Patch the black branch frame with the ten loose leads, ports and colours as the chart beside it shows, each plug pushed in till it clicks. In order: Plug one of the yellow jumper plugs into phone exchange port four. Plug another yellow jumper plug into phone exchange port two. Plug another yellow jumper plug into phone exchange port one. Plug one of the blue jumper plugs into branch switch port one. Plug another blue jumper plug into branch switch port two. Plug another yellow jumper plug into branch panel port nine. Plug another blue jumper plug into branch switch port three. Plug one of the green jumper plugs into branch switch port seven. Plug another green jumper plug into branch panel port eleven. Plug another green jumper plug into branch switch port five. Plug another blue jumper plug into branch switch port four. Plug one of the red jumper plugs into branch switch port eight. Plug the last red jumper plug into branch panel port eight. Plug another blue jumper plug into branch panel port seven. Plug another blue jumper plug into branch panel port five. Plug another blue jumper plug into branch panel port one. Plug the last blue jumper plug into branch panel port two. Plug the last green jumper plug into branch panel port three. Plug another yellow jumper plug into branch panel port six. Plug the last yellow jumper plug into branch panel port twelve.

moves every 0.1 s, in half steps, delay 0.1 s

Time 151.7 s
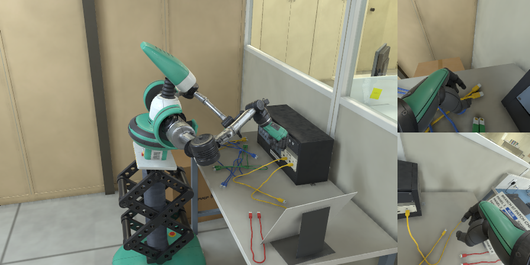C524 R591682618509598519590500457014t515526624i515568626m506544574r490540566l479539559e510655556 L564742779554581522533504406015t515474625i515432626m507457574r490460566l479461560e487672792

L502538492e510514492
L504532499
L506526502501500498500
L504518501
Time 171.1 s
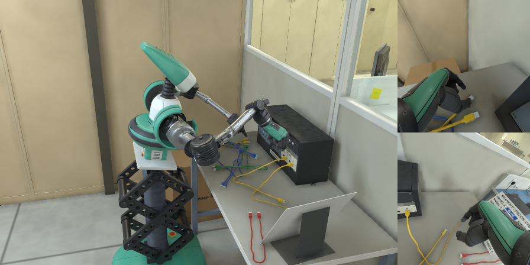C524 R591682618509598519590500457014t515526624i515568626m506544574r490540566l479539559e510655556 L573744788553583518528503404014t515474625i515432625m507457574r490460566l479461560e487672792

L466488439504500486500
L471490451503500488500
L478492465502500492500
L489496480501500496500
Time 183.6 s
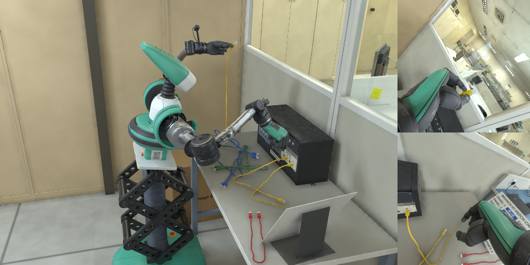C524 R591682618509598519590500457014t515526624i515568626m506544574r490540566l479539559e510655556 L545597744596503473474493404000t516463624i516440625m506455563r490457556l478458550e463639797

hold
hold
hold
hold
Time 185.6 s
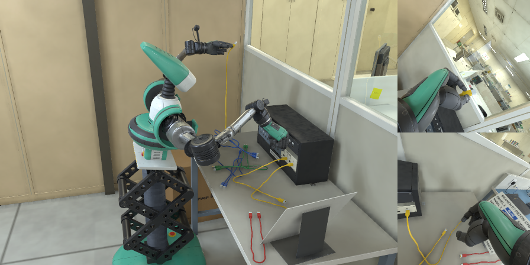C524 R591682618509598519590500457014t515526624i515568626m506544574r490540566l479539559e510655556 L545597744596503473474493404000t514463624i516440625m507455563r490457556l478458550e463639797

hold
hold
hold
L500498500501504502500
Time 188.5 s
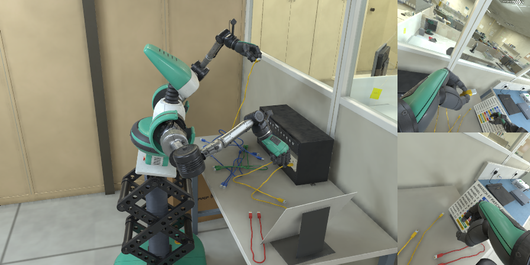C524 R585682577512598517581501441014t515526624i515568626m506544574r490540566l479539559e493655531 L571602680522545414404493472000t515463624i516440625m507455563r490457556l478458550e505638768

B503466447
B503475461
B502487480
hold
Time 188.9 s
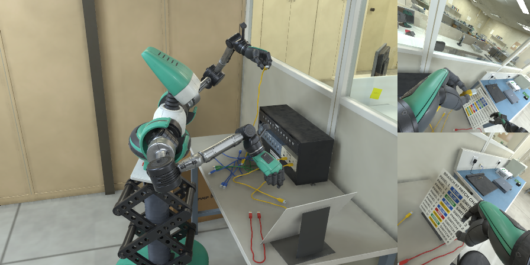C524 R573682543515598516571501429014t515526624i515568626m506544574r490540566l479539559e475655512 L575601647509546412401494487000t516463624i516440625m507455563r490457556l478458550e524637745

hold
hold
hold
hold
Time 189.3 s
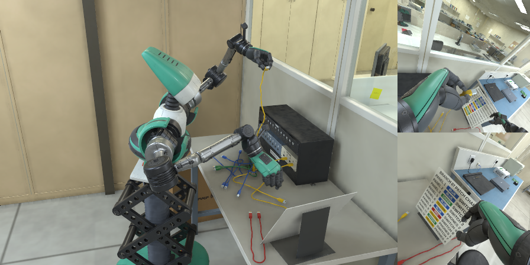C524 R572682543515598515570500428014t515526624i515568626m506544574r490540566l479539559e474655511 L575601647508545411401493488000t516463624i516440625m507455563r490457556l478458550e525637744

hold
hold
hold
hold
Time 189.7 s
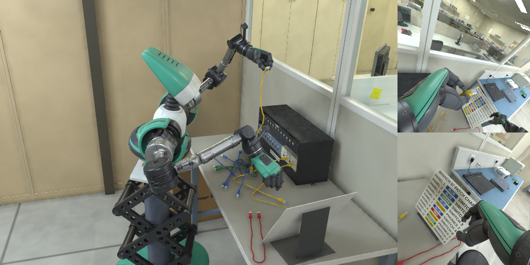C524 R572682542515598515570501428014t515526624i515568626m506544574r490540566l479539559e474655511 L575601645508545411401493488000t516463624i516440625m507455563r490457556l478458550e525638743

hold
hold
hold
hold
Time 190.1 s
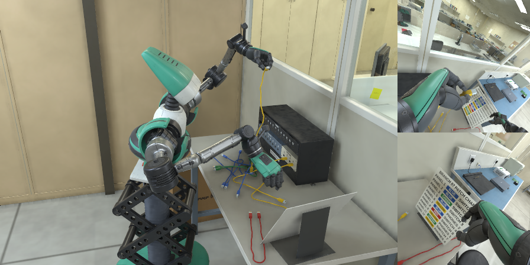C524 R572682542515598515570500428014t515526624i515568626m506544574r490540566l479539559e474655511 L575601646508545411401493488000t516463624i516440625m507455563r490457556l478458550e525638744

hold
hold
hold
hold
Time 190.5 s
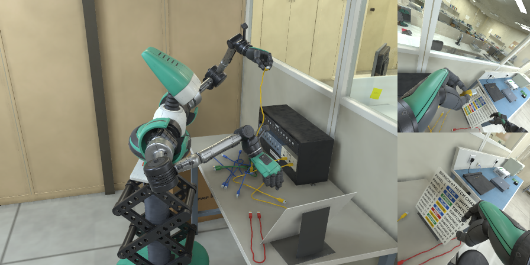C524 R572682542515598515570500428014t515526624i515568626m506544574r490540566l479539559e474655511 L575601646508545411401493488000t516463624i516440625m507455563r490457556l478458550e525638744

hold
hold
hold
hold
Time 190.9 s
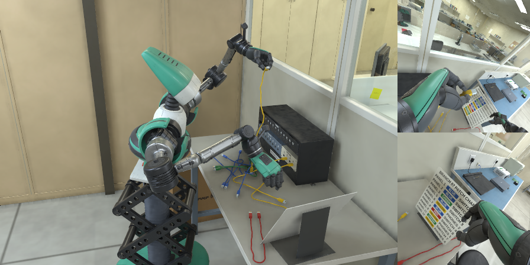C524 R572682542515598515570500428014t515526624i515568626m506544574r490540566l479539559e474655511 L575601646508545411401493488000t516463624i516440625m507455563r490457556l478458550e525638744

hold
L500500500498496500500
L502500500496490498500
L510500497494482499500
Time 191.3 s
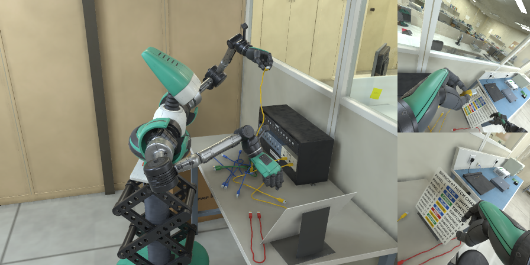C524 R572682542515598515570500428014t515526624i515568626m506544574r490540566l479539559e474655511 L575601646509545411401493487000t516463624i516440625m507455563r490457556l478458550e525638744

L522500494492474497500
L541500488487464495500
L559502484485458493500
L578502479483450494500t502478491
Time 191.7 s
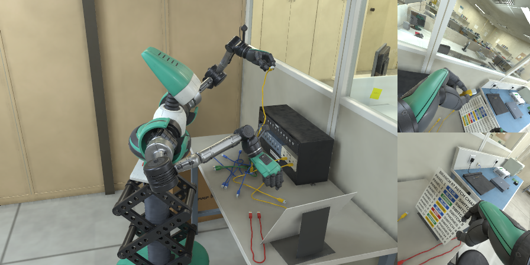C524 R572682542515598515570500428014t515526624i515568626m506544574r490540566l479539559e474655511 L581601645526539412405494470000t516463624i516440625m507455563r490457556l478458550e525636743

L596502473483444492500
L612502469483442488500
L619502467483442486500
L618504469483442486500
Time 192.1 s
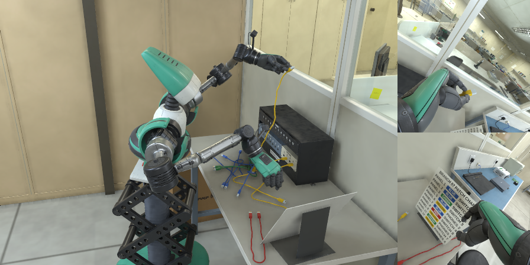C524 R572682542515598515570500428014t515526624i515568626m506544574r490540566l479539559e474655511 L601601640559527423422494438000t515463624i516440625m507455563r490457556l478458550e532631731

L612508469485444485500
L600510473489448485500
L586512476491454485500e519490386
L566512480493464489500e509492401
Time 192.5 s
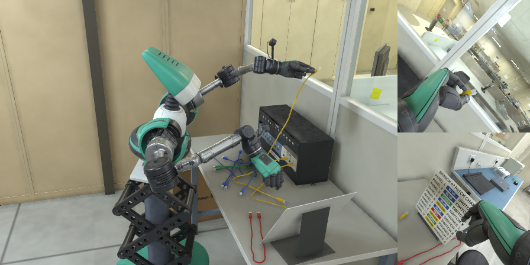C524 R572682542515598515570500428014t515526624i515568626m506544574r490540566l479539559e474655511 L625602635585513449450493414000t515463624i516440625m507455563r490457556l478458550e541628708

L551510485495472490500e498488416
L533508493495478492500
L520504496497486494500
L510504499
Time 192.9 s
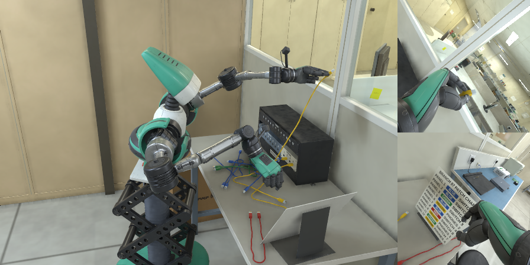C524 R572682542515598515570500428014t515526624i515568626m506544574r490540566l479539559e474655511 L637604632595504468468493405000t515463624i516440625m507455563r490457556l478458550e541626691

L504502500500498500500
hold
hold
hold
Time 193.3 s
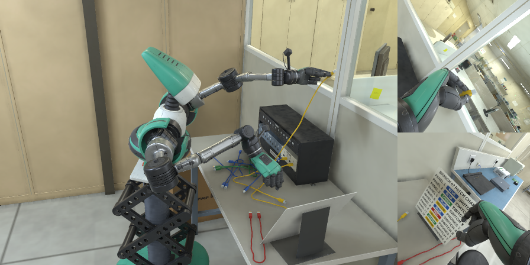C524 R572682542515598515570500428014t515526624i515568626m506544574r490540566l479539559e474655511 L638605632596503471471493405000t515463624i516440625m507455563r490457556l478458550e541627688

hold
hold
hold
hold
